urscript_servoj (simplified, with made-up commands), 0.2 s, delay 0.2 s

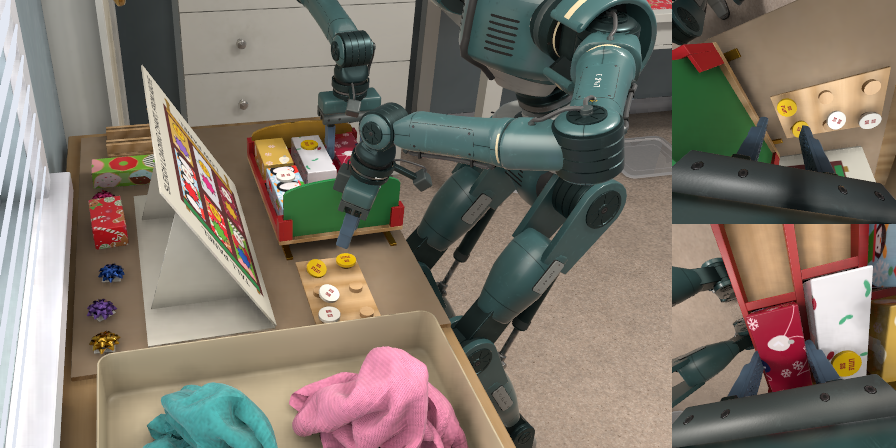R joints 88 29 -104 118 -99 78 6, 350 -70 81, 0 0 -100, 99 -11 0, 55. L joints 86 52 -101 110 -101 65 22, 456 186 85, 17 -16 -97, 62 78 -3, 45. Torso joints 357. Base. Camera 898 1141 817, -33 -76 -56, -92 38 4
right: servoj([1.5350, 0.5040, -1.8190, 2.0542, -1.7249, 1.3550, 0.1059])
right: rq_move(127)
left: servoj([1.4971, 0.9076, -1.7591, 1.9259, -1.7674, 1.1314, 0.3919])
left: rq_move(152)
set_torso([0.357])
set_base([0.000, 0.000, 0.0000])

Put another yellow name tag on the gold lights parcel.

right: servoj([1.5279, 0.4994, -1.8236, 2.0463, -1.7284, 1.3528, 0.1044])
right: rq_move(92)
left: servoj([1.4108, 1.0283, -1.7695, 2.0662, -2.0676, 0.9327, 0.5569])
